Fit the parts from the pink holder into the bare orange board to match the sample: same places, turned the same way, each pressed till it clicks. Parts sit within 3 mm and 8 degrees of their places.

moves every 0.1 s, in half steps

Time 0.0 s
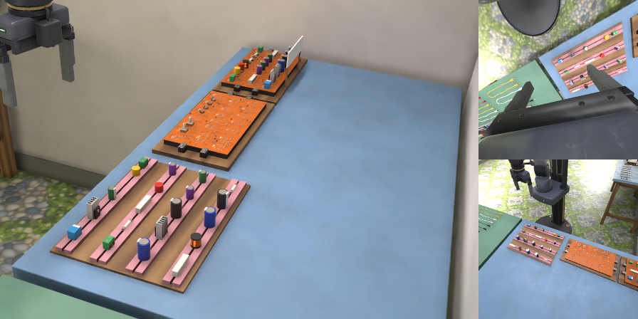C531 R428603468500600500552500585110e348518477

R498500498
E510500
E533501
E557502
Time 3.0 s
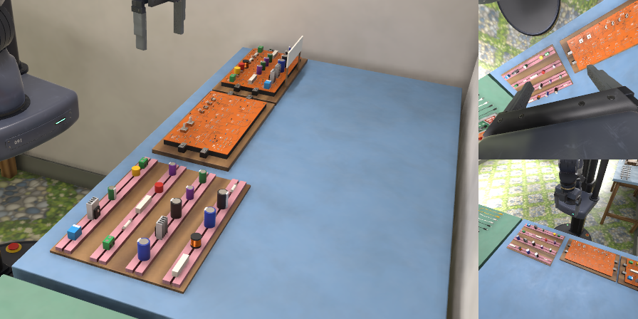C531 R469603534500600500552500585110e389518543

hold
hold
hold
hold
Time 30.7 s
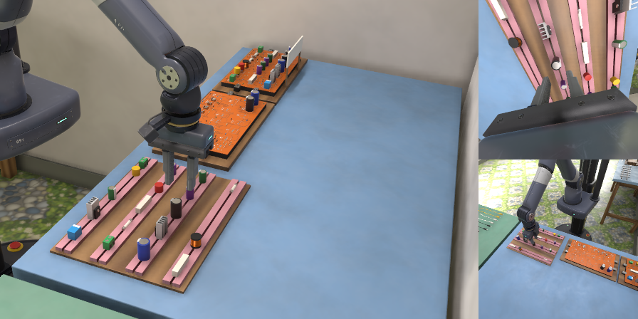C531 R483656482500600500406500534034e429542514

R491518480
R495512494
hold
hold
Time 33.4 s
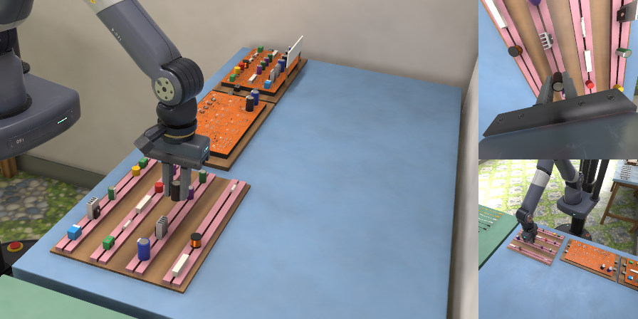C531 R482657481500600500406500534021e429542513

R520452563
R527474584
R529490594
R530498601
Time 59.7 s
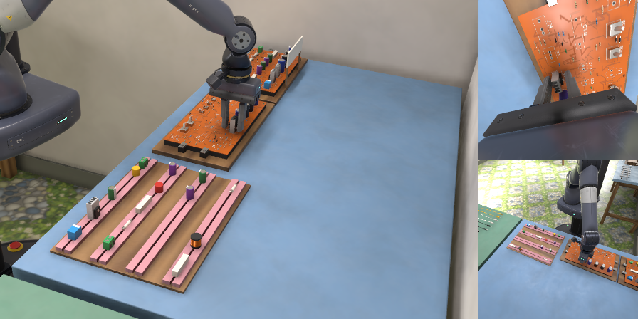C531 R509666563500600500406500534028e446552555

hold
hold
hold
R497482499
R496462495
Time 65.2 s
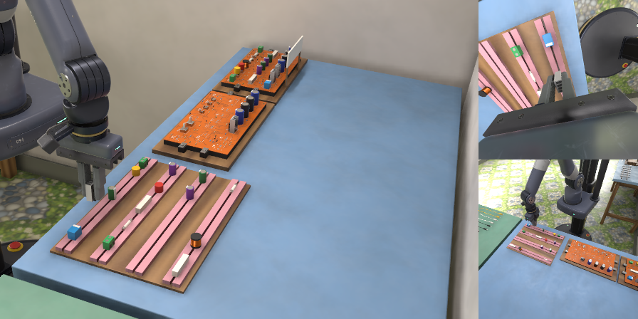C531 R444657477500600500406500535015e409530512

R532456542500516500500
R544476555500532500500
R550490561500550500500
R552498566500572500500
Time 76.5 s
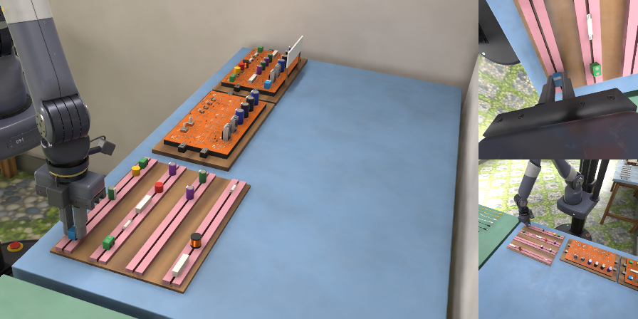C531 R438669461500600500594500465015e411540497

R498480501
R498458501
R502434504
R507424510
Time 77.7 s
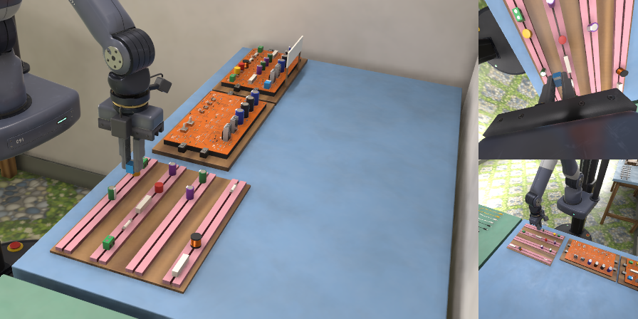C531 R462651492500600500594500465015e414530521

R566500587
R567500584
R565500585500498500500
R565498585
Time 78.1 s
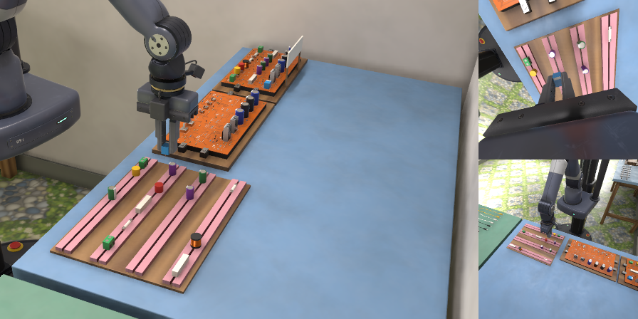C531 R477651511500600499594500465015e422532530

R567498586
R566500587
R565500585
R564504583
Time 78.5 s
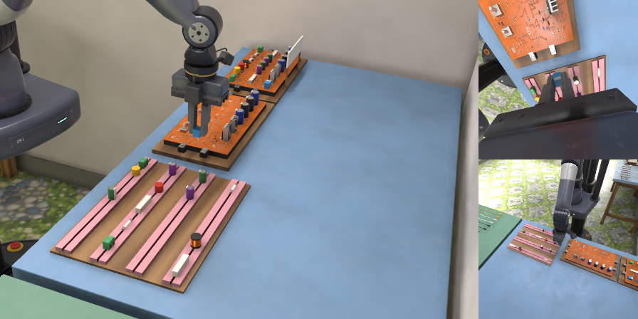C531 R492651530499600499594500466015e430536539

R555520572
R543536557
R526544532
R508542512
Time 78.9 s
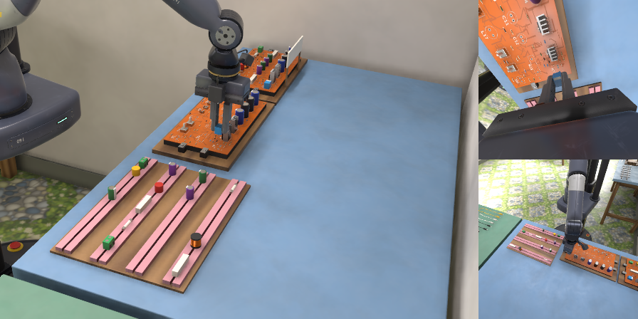C531 R502658543499600500594501466015e439543544

R498530501
R497514499
R497504499
hold
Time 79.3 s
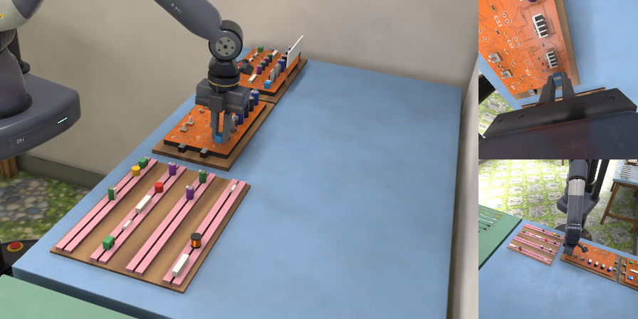C531 R502662543500600500594500466015e441545544

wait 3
R497498497
hold
R497498497
hold
hold
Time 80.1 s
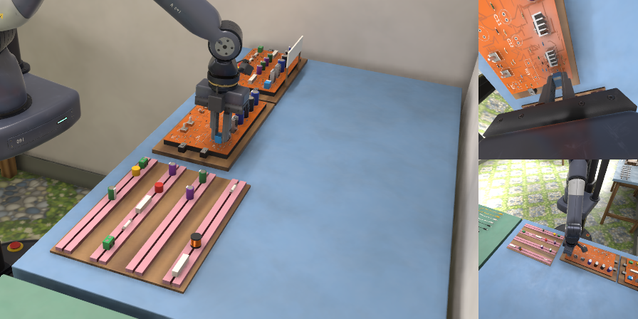C531 R501662543500600500594500466015e441545544

R497502499
R497508499
R497510499
R497508499
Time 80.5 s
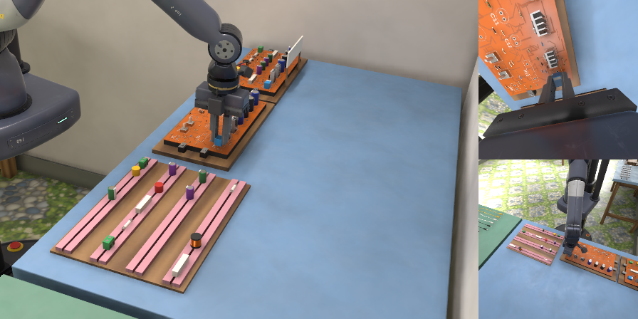C531 R501664543500600500594500466015e442546544

R497506499
R497506499
R496508500
R496512500
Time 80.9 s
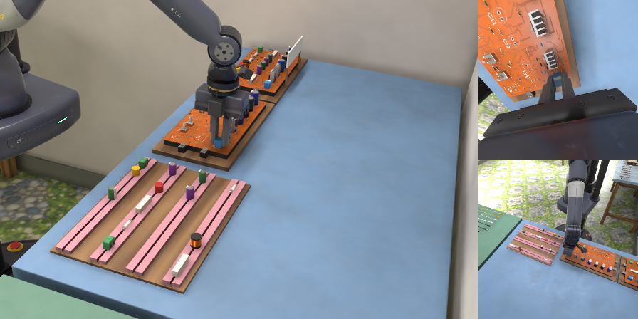C531 R502665543500600500594500466015e442547544

R496514500
R496518500
R496520500
hold
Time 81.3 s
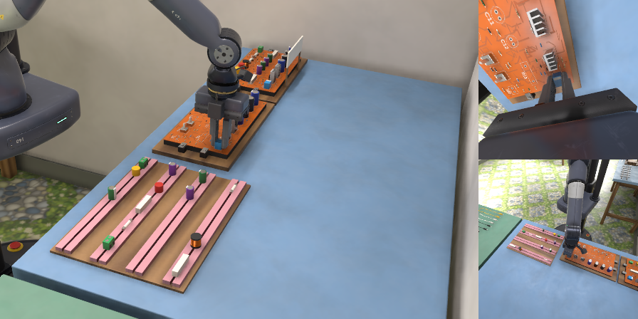C531 R502666543500600500594500466015e443547544

R496514500
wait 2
R496508500
R496502500
R496498500
R496496500
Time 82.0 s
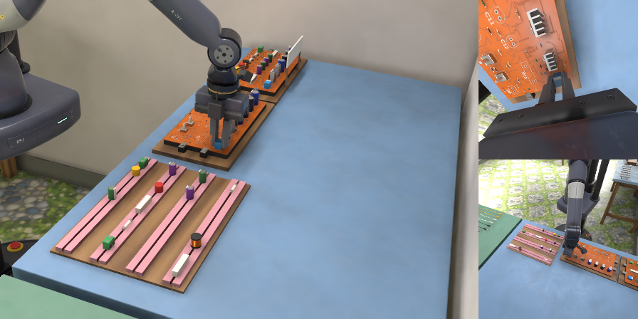C531 R502666543500600500594500466015e443547544

hold
hold
R497496499500500500513
hold
hold
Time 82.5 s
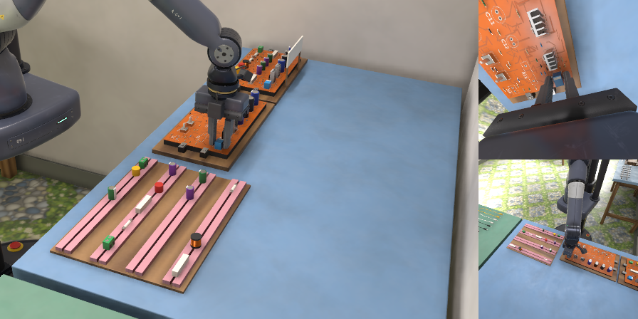C531 R502666543500600500594500466027e443547544

R497496499
hold
hold
hold
R497482499
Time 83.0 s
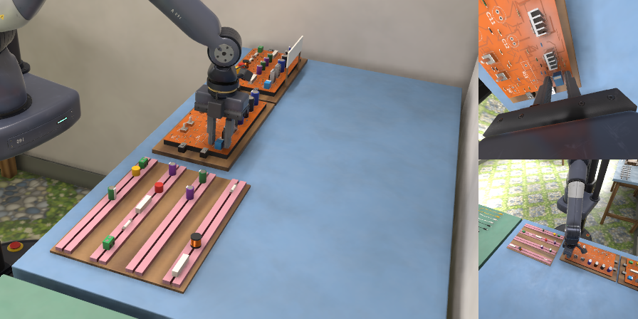C531 R501666543500600500594500466028e443547544

R498462495
R495446478
R491444456
R487462427
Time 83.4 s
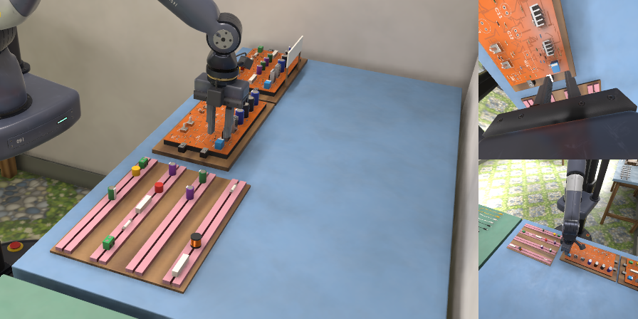C531 R501656538500600500594500466028e437542542

R484482406500500500496
R483494396
R483498394
R483500394
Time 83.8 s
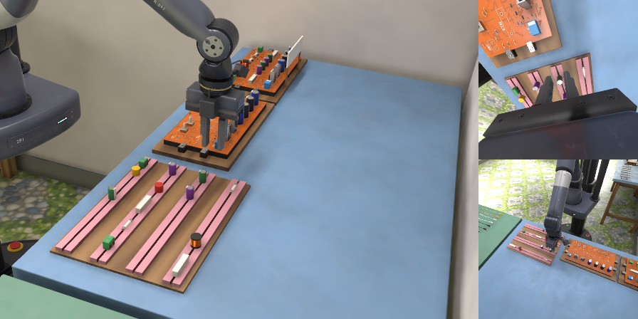C531 R498654516500600500594500466024e435541531

R483498396500500500500
R483498396
R482500396
R483500396
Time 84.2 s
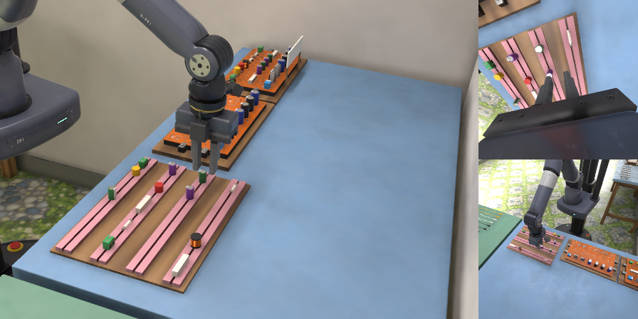C531 R494654492500600501594500466024e433544519

R483498396
R483498396
R483498396
R482500396
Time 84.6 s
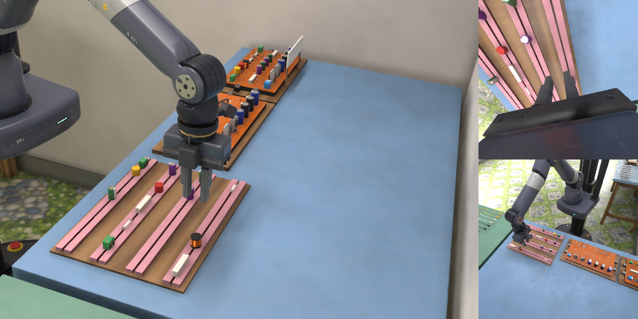C531 R491654469500600500594500466024e432549508

R482500396
R485504404
R486508416
R489518437
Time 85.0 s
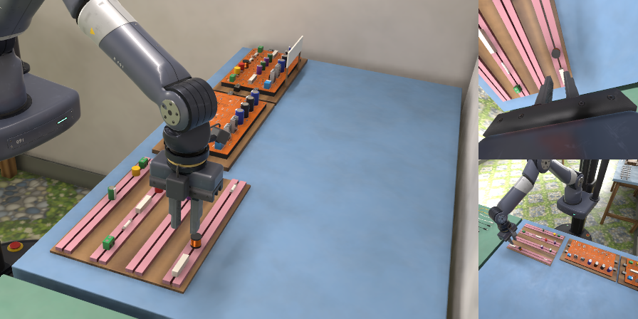C531 R488655448500600500594500466024e431557496

R493524459
R496520482
R498512495
hold
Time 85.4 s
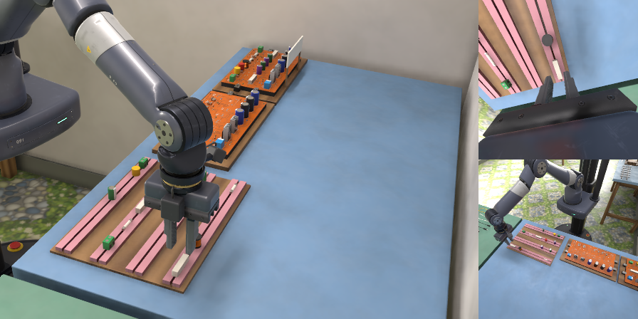C531 R487659442500600500594500466024e432562493

hold
hold
hold
R499498503
R500498504
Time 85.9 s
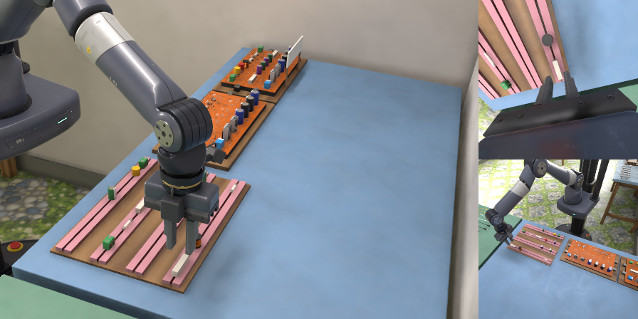C531 R487659442500600500594500466024e432562493

hold
hold
hold
R498512501
R498524501
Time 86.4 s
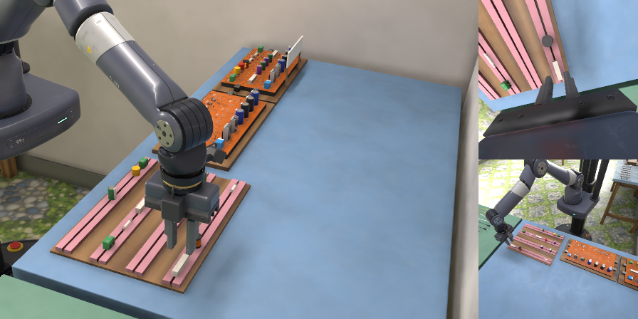C531 R487660443500600500594500466024e432562493

R499536503
R499540503
R498530501
R498516501
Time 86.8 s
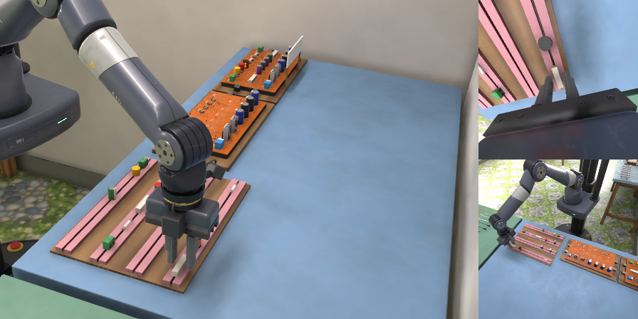C531 R488668443500600500594500466024e434566491

R498506501
R498500501
R498498501500500500476
hold
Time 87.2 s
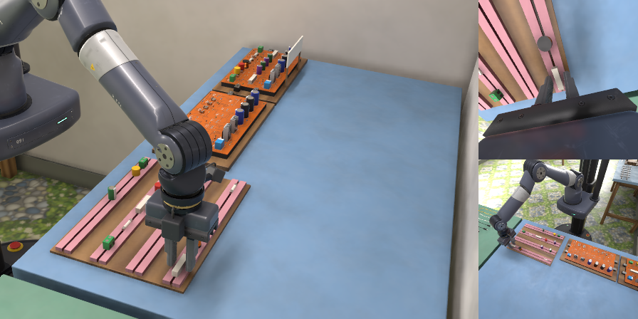C531 R487669443500600500594500466022e434567491

hold
hold
hold
hold
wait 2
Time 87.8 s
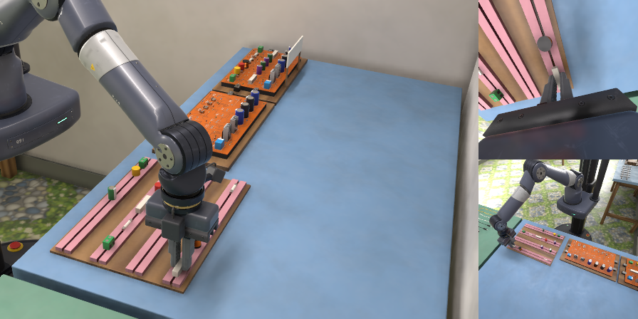C531 R487669443500600500594500466010e434567491

R498478501
R498456501
R500432504
R501422517
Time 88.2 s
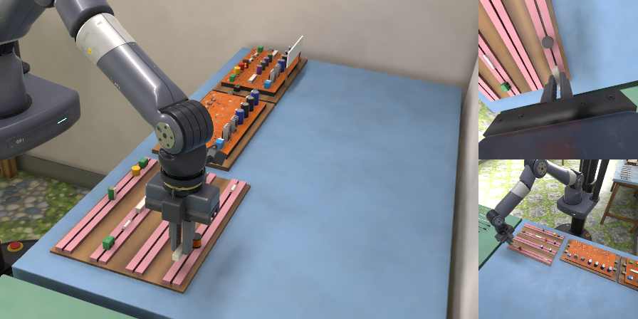C531 R488658444500600500594500466010e432562493

R504436549
R509460579
R513480597
R514492603
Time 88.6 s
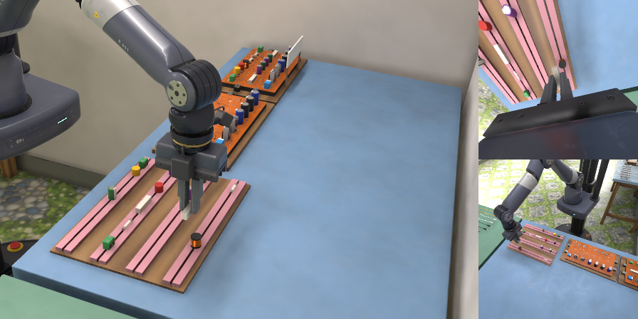C531 R490651461500600500594500466010e431551503

R514498608
R514498608
R514498608
R514498608
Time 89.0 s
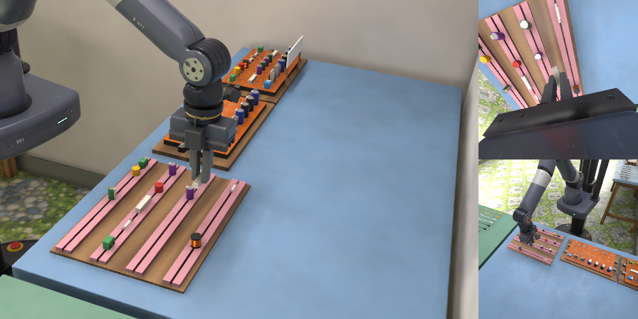C531 R494651486500600500594500466010e432544515

R513498606
R513498606
R514498608
R514498608
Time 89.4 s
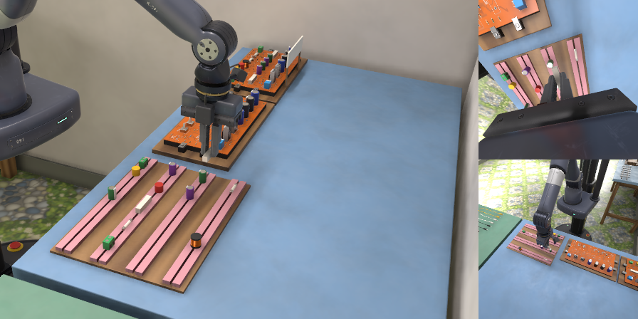C531 R497651509500600500594500466010e433541527

R514498608
R513498606
R514498608
R514498608
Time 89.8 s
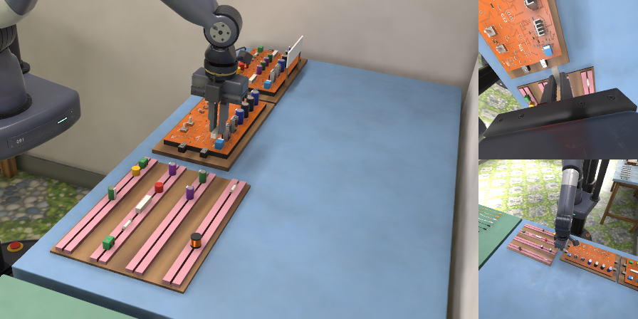C531 R500651534500600500594500466010e435540539

R515498605
R515498605
R513498606
R512500604
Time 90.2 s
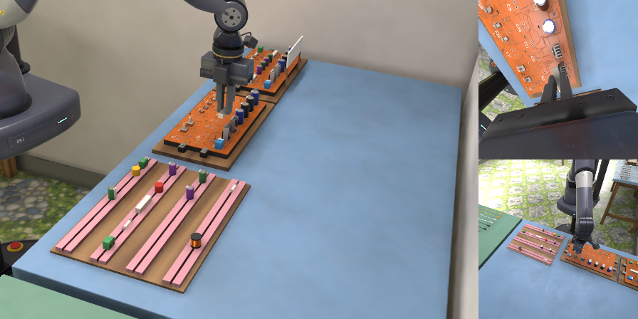C531 R504651557500600500594500466010e437541550

R514500608
R513498606
R513498606
R515500605
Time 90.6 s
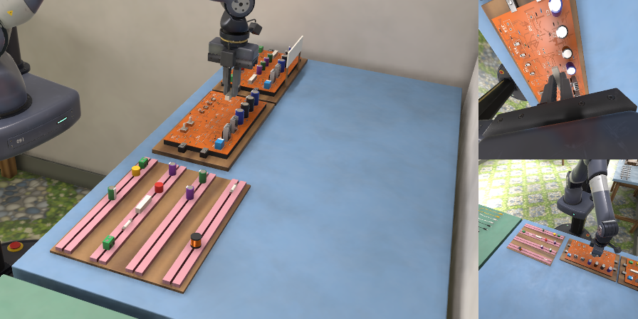C531 R507651581500600500594500466010e439545562

R513502606
R512508600
R508526582
R506542557
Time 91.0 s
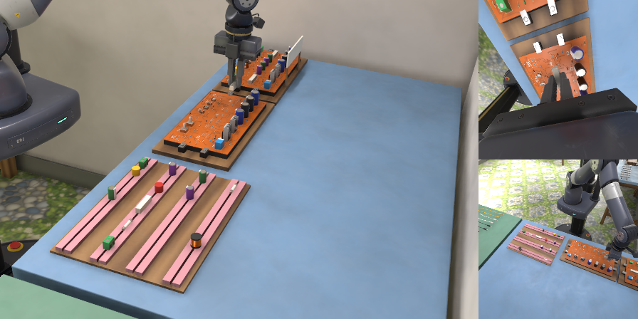C531 R510655601500600500594500466010e442552573

R502544530
R500536509
R500522500
R499510498
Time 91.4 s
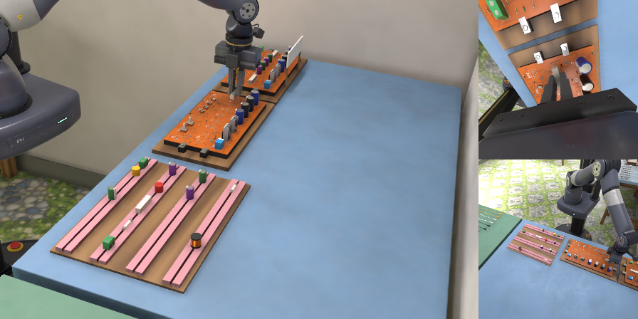C531 R510662604500600501594500466010e445558576

hold
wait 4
R497498497
hold
hold
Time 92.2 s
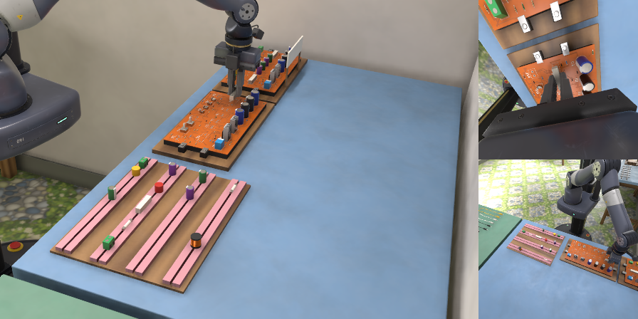C531 R510662603500600501594500466010e445558576

hold
R497502499
R497508497
R497510497
R497508499
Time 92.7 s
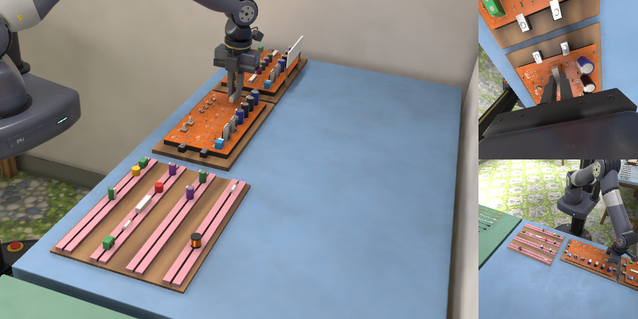C531 R510664603500600501594500466010e445558576

R497506499
R497506499
R497510499
R497512499
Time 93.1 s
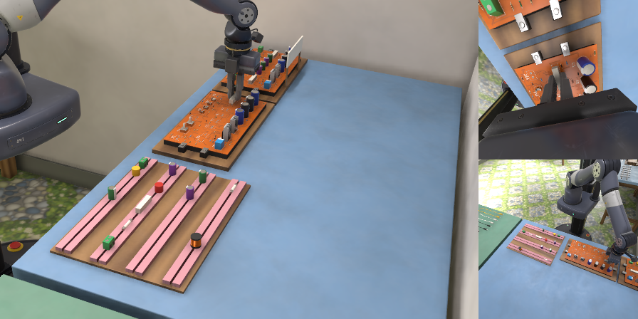C531 R510665603500600501594500466010e446559576

R497518499
R497522499
R497520497
R497518497
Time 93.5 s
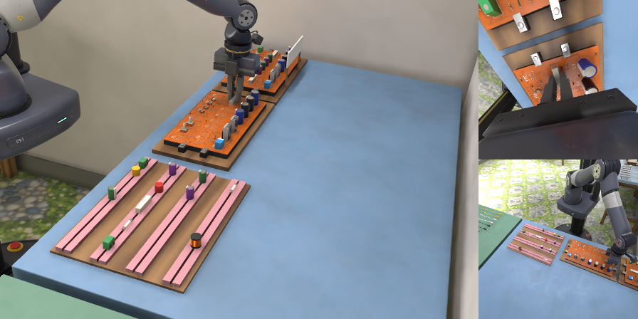C531 R510666604500600501594500466010e446560576

hold
hold
R497508497
R497502497
R497498497
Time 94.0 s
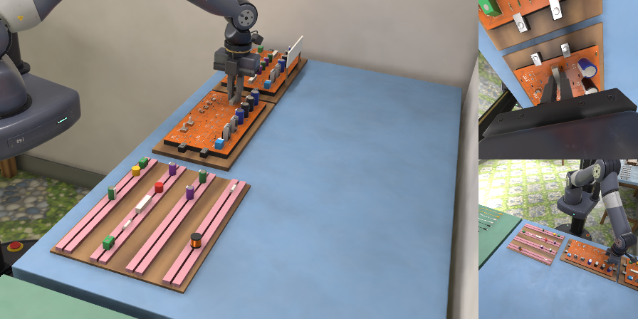C531 R510666604500600501594500466010e446560576

R497496497
hold
hold
R497496497498500501513
hold
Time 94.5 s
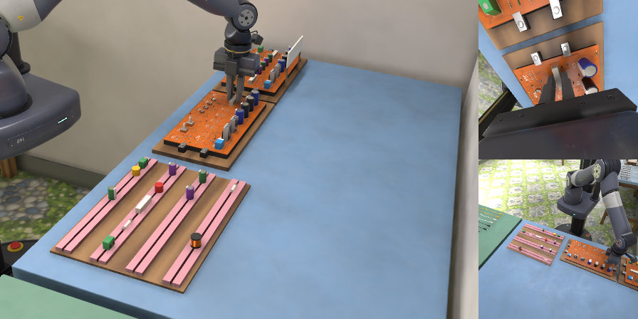C531 R510666603500600500594500466019e446559576

hold
hold
hold
hold
R498480501
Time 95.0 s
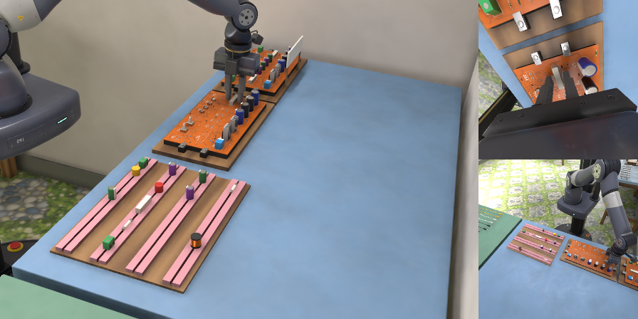C531 R510666603499600500594500466023e446559576

R498460496500500500506
R495446474
R489446448
R484462422
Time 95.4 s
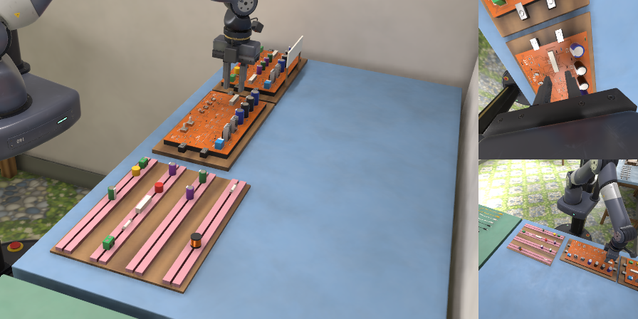C531 R509655596500600500594500466029e442552572

R481482401
R479494391500500500500
R477498392
R477498392
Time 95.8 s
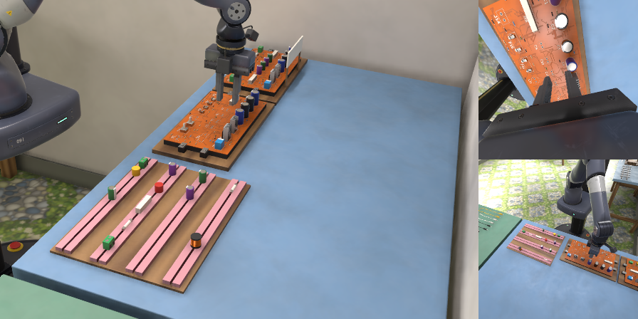C531 R504654572500600500594500466029e439545560

R480498393
R479498391
R479500391
R478498394
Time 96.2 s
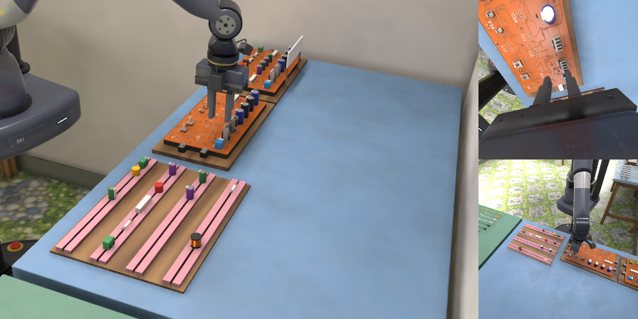C531 R500654548500600500594500466029e437541549

R478498394
R479498391
R480500393500500500500
R480502397
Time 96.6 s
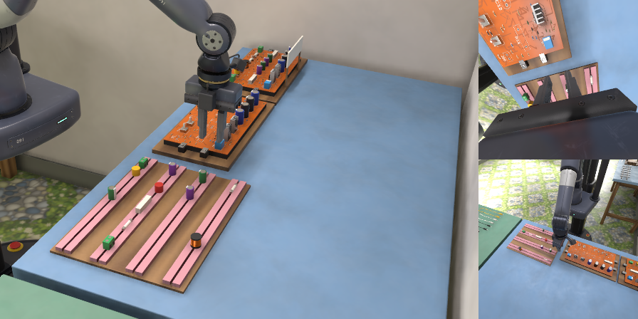C531 R496654525500600501594500466029e434540537

R481506410
R486514430
R489522452
R494520476
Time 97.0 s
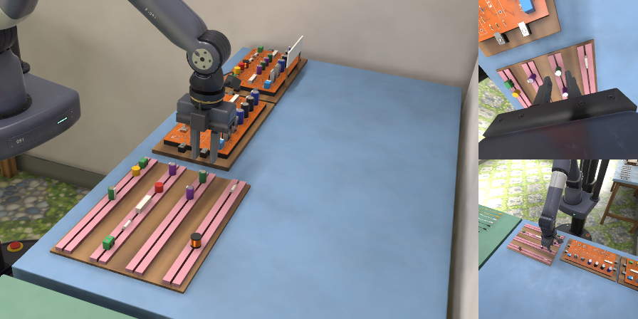C531 R494658511500600500594500466029e435542529

R497512493
R497506499
hold
hold
hold
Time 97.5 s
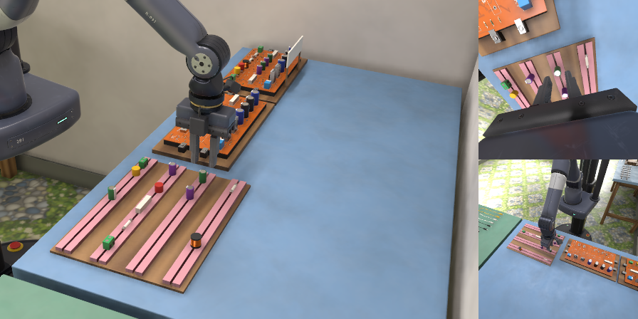C531 R494659511500600500594500466029e435542528

R498510501
R496524500
R496536500
R497540499
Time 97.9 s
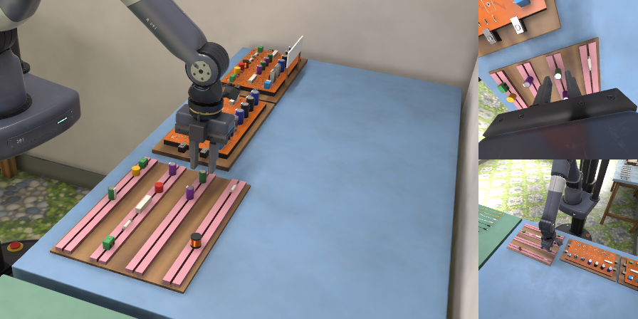C531 R493664511500600500594500466029e438545527

R498532501
R498518501
hold
hold
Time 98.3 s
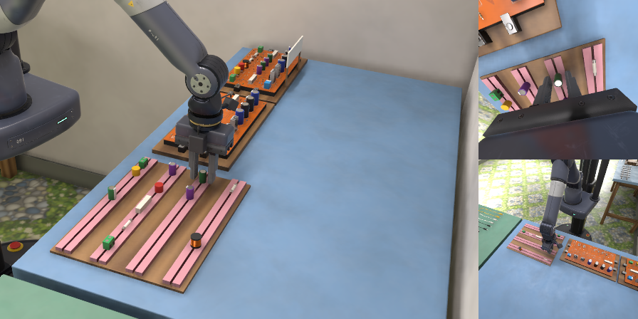C531 R493669511500600500594500466029e440548526

R497498499500500500471
hold
hold
hold
